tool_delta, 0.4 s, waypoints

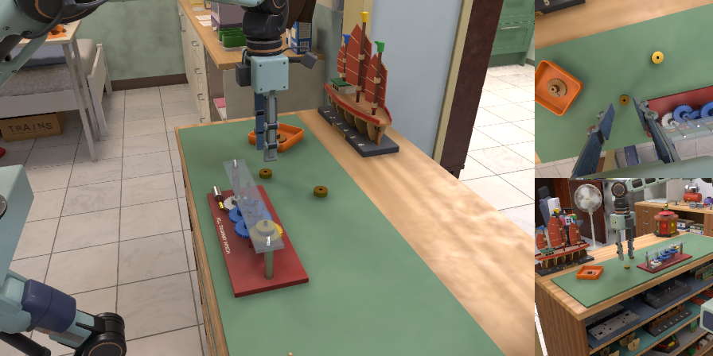R -12 382 771, -1 100 -1, 29 0 -96, 44. Base. Camera 465, -1 51 86, 100 2 0

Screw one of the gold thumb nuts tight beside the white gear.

R499500547500501499500 B500500500
